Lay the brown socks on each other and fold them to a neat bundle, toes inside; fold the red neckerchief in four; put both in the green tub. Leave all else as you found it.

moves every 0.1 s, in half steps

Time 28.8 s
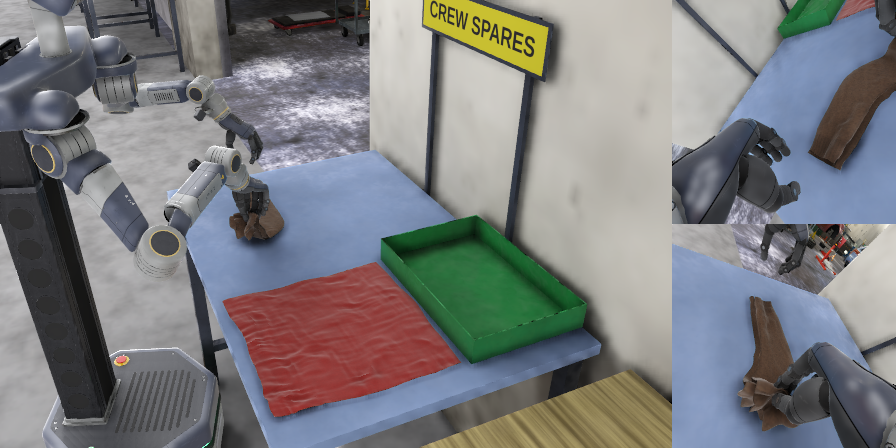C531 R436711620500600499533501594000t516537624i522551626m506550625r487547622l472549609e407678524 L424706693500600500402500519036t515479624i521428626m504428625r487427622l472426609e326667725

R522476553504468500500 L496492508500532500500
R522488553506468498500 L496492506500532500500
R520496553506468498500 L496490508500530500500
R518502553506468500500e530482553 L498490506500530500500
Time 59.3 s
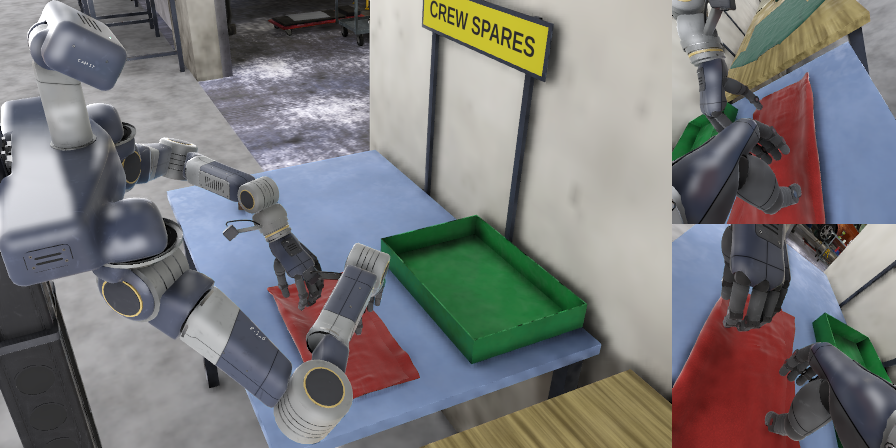C531 R505715513500600499498501600051t515514624i521580625m504580625r488580622l473583609e487670414 L471715529500600500432500573041t515482624i521425625m504425625r487424622l473422609e399664603

R508512548502468498500 L514512461500530500500
R508512546500468500500 L512510461500532500500
R508512546500468500500 L512512463500532498500
R506518544502472500500 L512520465500528498500
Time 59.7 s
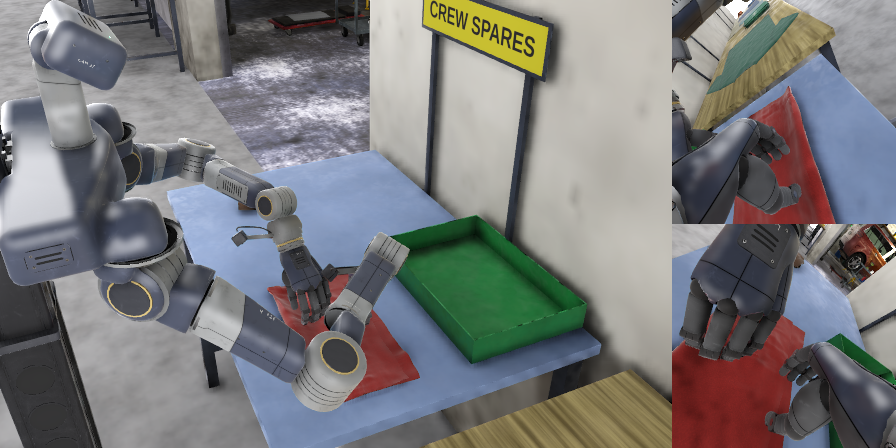C531 R507718524500600500473500596051t515514624i521580625m504580625r488580622l473583609e492669428 L475718521500600500451500587041t515482624i521425625m504425625r487424622l473422609e410664600

R504526536502476498500 L511528469500522500500
R501538520500486498500 L505538482500514500500
R498546506 L500546494e502520490
R498542498 L496540498e498516492
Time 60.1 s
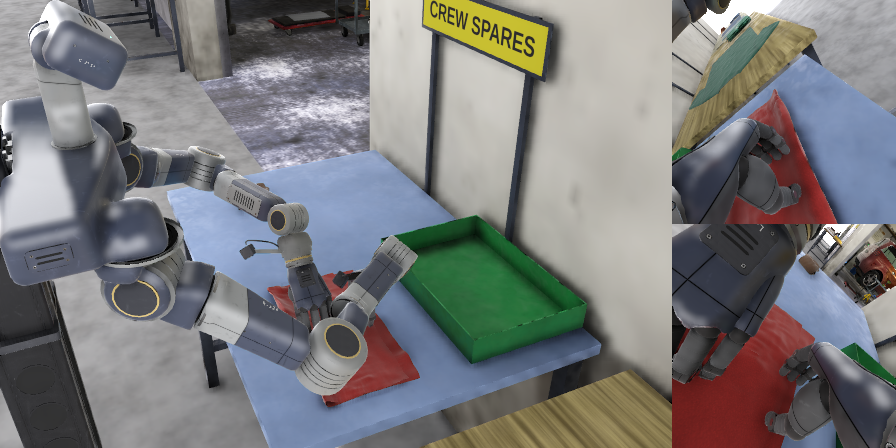C531 R508726530500600500462500592051t515514624i521580625m504580625r488580622l473583609e491672436 L477726517500600500462500592041t515482624i521425625m504425625r487424622l473422609e415668596

R498530498 L496528500e496514494
R498514498 L498516500e498508496
hold
R500512498
